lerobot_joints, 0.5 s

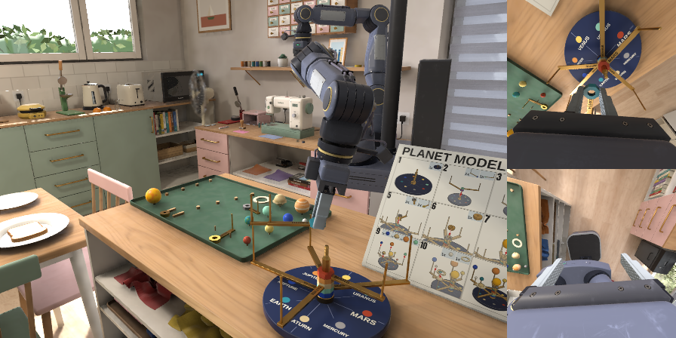R joints -19 6 15 91 -18 94 34, 353 -131 1247, 0 0 -100, 0 -100 0, 110. L joints 82 41 -51 52 53 82 81, -17 780 1016, 19 7 -98, -38 93 -1, 29. Torso joints 576. Base. Camera -215 1416 1317, 45 -85 -29, -89 -46 -3
{"right_j1.pos": -18.7, "right_j2.pos": 6.1, "right_j3.pos": 14.6, "right_j4.pos": 90.9, "right_j5.pos": -18.1, "right_j6.pos": 94.4, "right_j7.pos": 33.8, "right_grip.pos": 100, "left_j1.pos": 81.5, "left_j2.pos": 41.4, "left_j3.pos": -50.9, "left_j4.pos": 52.1, "left_j5.pos": 52.7, "left_j6.pos": 82.1, "left_j7.pos": 80.6, "left_grip.pos": 26, "t1.pos": 576.3, "forward.pos": 0.0, "left.pos": 0.0, "turn_left.pos": 0.0}

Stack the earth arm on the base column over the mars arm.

{"right_j1.pos": -18.7, "right_j2.pos": 6.1, "right_j3.pos": 14.6, "right_j4.pos": 90.9, "right_j5.pos": -18.2, "right_j6.pos": 94.4, "right_j7.pos": 33.8, "right_grip.pos": 100, "left_j1.pos": 87.1, "left_j2.pos": 45.3, "left_j3.pos": -50.6, "left_j4.pos": 44.2, "left_j5.pos": 55.8, "left_j6.pos": 83.4, "left_j7.pos": 91.4, "left_grip.pos": 0, "t1.pos": 576.3, "forward.pos": -0.1, "left.pos": -0.1, "turn_left.pos": 0.0}
